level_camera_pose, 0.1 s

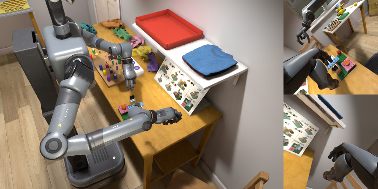R 155 828 614, 45 88 15, 85 -47 23, 44, tips 17 16 124, 26 77 125, 6 77 125, -13 40 67. L -80 870 916, 0 100 0, -29 0 96, 60, tips 17 -9 123, 27 -85 124, 6 -85 124, -13 -40 66. Base. Camera 1045, 0 72 69, 100 -1 0
R539707404545588515585453523044t500500500i500500500m500500500r500500500 L480717479500600500471500596060t500500500i500500500m500500500r500500500 B500500500

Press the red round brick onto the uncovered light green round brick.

R539707404545588514585453523045r500500499 L481716488500600501465499594060m500501500r500500499
